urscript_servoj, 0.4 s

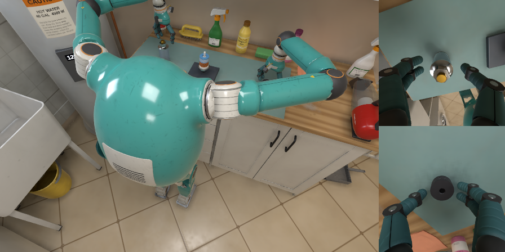R joints 67 82 -62 99 90 -79 -28, 462 -383 926, 6 1 -100, 48 88 3, 57, tips 0 -38 145, 12 37 147, -12 36 147. L joints 89 61 -65 99 93 -92 129, 489 188 1024, 8 -3 -100, -33 -95 0, 72, tips 0 46 145, 12 -43 146, -12 -44 147. Torso joints 482. Base. Camera -382 -283 1638, 52 20 -83, 36 -93 -1
servoj([1.1760, 1.4261, -1.0846, 1.7317, 1.5774, -1.3858, -0.4905]) # right
rq_move(139) # right
set_thumb([0.000, -0.038, 0.145]) # right
set_index([0.012, 0.037, 0.147]) # right
set_middle([-0.012, 0.036, 0.147]) # right
servoj([1.5594, 1.0655, -1.1326, 1.7282, 1.6274, -1.6019, 2.2438]) # left
rq_move(109) # left
set_thumb([0.000, 0.046, 0.145]) # left
set_index([0.012, -0.043, 0.146]) # left
set_middle([-0.012, -0.044, 0.147]) # left
set_torso([0.482])
set_base([0.000, 0.000, 0.0000])

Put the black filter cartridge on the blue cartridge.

servoj([1.1499, 1.4113, -1.0933, 1.7249, 1.5543, -1.3545, -0.4889]) # right
rq_move(138) # right
set_middle([-0.012, 0.037, 0.147]) # right
set_index([0.012, -0.044, 0.146]) # left
